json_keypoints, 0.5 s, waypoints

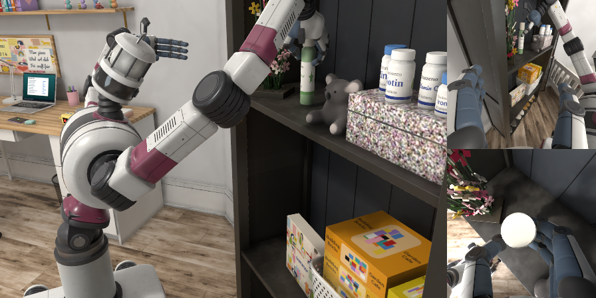R 697 -225 1331, 43 45 -78, 74 -67 1, 32, tips 0 -26 145, 23 15 146, 0 24 146, -23 18 147. L 416 171 1311, 56 -81 -18, -82 -57 0, 126, tips 0 76 145, 23 -74 147, 0 -74 147, -23 -74 147. Camera 77 -1156 1507, 34 86 -37, 92 -38 -4
{"right": {"points": [646.0, -279.7, 1424.4, 678.1, -208.0, 1330.1, 716.4, -242.9, 1330.9], "thumb": [0.0, -25.6, 144.7], "index": [23.0, 15.1, 146.1], "middle": [0.0, 24.0, 146.3], "ring": [-23.0, 18.1, 146.7]}, "left": {"points": [348.4, 268.2, 1331.8, 356.1, 129.5, 1310.4, 475.9, 213.1, 1310.7], "thumb": [0.0, 75.7, 144.9], "index": [23.0, -74.1, 146.5], "middle": [0.0, -74.1, 146.5], "ring": [-23.0, -74.1, 146.5]}}

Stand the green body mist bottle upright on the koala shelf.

{"right": {"points": [645.1, -278.8, 1415.3, 682.8, -212.1, 1321.1, 710.1, -237.0, 1321.7], "thumb": [0.0, -11.4, 140.5], "index": [23.0, 9.5, 144.2], "middle": [0.0, 15.9, 144.3], "ring": [-23.0, 9.3, 143.8]}, "left": {"points": [348.4, 268.1, 1331.7, 356.0, 129.5, 1310.4, 475.9, 213.1, 1310.6]}}
